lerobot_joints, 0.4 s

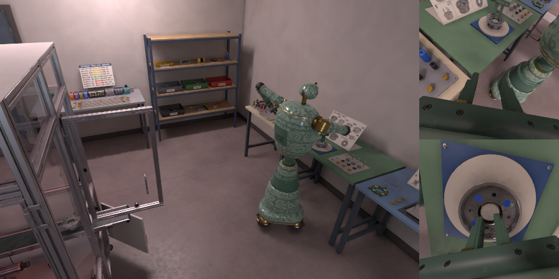R joints 75 4 -96 78 -136 96 -64, 431 33 927, 0 0 -100, 93 37 0, 19. L joints 47 128 -93 115 -28 65 -144, 184 463 1078, 38 -66 -65, -86 -51 0, 40. Torso joints 419. Base. Camera -1528 -1557 2198, 35 80 -49, 92 -40 0
{"right_j1.pos": 74.8, "right_j2.pos": 3.9, "right_j3.pos": -95.5, "right_j4.pos": 78.1, "right_j5.pos": -136.4, "right_j6.pos": 95.8, "right_j7.pos": -64.1, "right_grip.pos": 17, "left_j1.pos": 46.9, "left_j2.pos": 128.0, "left_j3.pos": -92.9, "left_j4.pos": 114.7, "left_j5.pos": -28.3, "left_j6.pos": 64.7, "left_j7.pos": -143.8, "left_grip.pos": 36, "t1.pos": 419.4, "forward.pos": 0.0, "left.pos": 0.0, "turn_left.pos": 0.0}

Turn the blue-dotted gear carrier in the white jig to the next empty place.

{"right_j1.pos": 75.6, "right_j2.pos": 2.1, "right_j3.pos": -96.8, "right_j4.pos": 76.0, "right_j5.pos": -134.3, "right_j6.pos": 94.5, "right_j7.pos": -71.8, "right_grip.pos": 17, "left_j1.pos": 46.9, "left_j2.pos": 128.0, "left_j3.pos": -92.9, "left_j4.pos": 114.7, "left_j5.pos": -28.3, "left_j6.pos": 64.7, "left_j7.pos": -143.8, "left_grip.pos": 36, "t1.pos": 419.4, "forward.pos": 0.0, "left.pos": 0.0, "turn_left.pos": 0.0}
